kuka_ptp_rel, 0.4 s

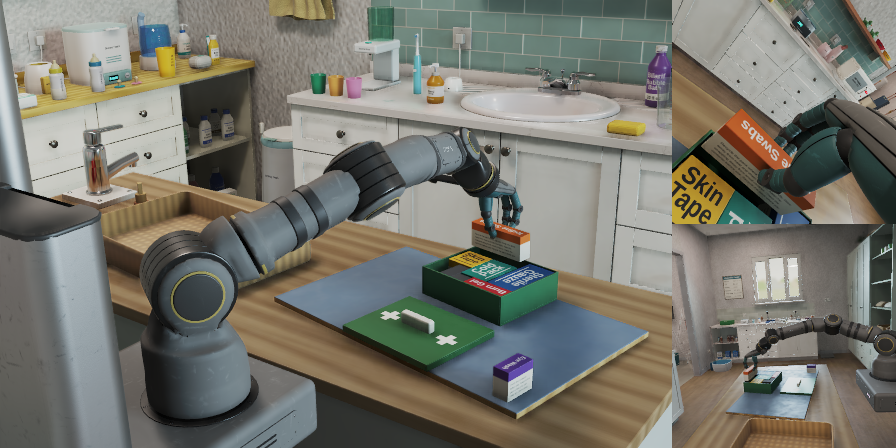R joints 30 68 56 54 -80 40 41, 720 -76 117, 15 -4 -99, 96 -22 15, 23, tips 13 20 105, 18 56 105, 3 56 105. Torso joints 577. Base. Camera -587 -741 657, 74 58 -34, 61 -79 -3

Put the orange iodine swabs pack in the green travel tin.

PTP_REL {A1 -0.40, A2 1.13, A3 1.28, A4 -2.36, A5 2.08, A6 1.88, A7 -3.92}
GRIP(8.4)
